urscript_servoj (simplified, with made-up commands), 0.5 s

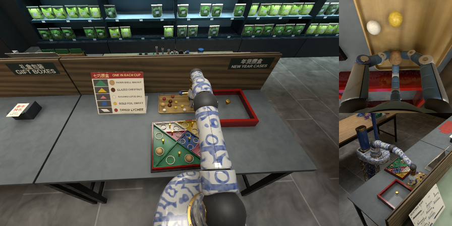R joints 0 71 -10 40 6 67 25, 713 -57 31, 3 -6 -100, 86 -50 6, 27, tips 0 -22 146, 19 11 146, -19 11 146. Torso joints 579. Base. Camera 18 147 750, 65 -3 -76, -5 -100 0
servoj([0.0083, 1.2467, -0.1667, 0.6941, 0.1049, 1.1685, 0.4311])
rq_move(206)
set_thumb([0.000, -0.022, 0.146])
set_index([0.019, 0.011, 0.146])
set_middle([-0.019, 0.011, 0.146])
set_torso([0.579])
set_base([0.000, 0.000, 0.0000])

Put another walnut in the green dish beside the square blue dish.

servoj([-0.0385, 1.0189, -0.1790, 0.9478, 0.0896, 1.1446, 0.4404])
rq_move(233)
set_thumb([0.000, -0.015, 0.143])
set_index([0.010, 0.006, 0.142])
set_middle([-0.010, 0.006, 0.142])
